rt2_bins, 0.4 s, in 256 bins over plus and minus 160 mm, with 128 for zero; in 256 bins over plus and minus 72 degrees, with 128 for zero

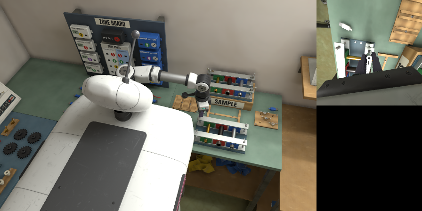R 593 -177 960, 0 0 -100, 92 38 0, 16. Base. Camera -246 -286 2034, 60 24 -76, 29 -95 -8

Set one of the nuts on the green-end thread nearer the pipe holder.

0 128 128 120 128 128 128 254 128 128 128
